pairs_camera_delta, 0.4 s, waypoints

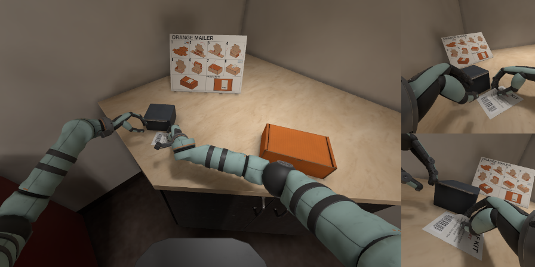R -142 11 681, -53 29 80, 14 -90 42, 5, tips 13 34 102, 18 53 105, -1 50 105. L -234 -27 629, 67 40 62, -19 90 -39, 19, tips 13 -24 104, 18 -55 105, 3 -55 105. Base. Head 0 45. Camera 532, 0 -67 -74

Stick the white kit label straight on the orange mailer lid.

R: position x=+3 y=+0 z=+0 rotation rx=+0.0 ry=+0.3 rz=-0.1 grip=-1 thumb thumb_x=+0 thumb_y=+0 thumb_z=+0 index index_x=-1 index_y=-3 index_z=-1 middle middle_x=+0 middle_y=+0 middle_z=+0 | L: position x=+39 y=+19 z=+29 rotation rx=-2.0 ry=+0.7 rz=-2.8 grip=-1 thumb thumb_x=+0 thumb_y=+1 thumb_z=+0 index index_x=+0 index_y=+0 index_z=+0 middle middle_x=+0 middle_y=+0 middle_z=+0 | base forward=+0 left=+0 turn_left=+0.0
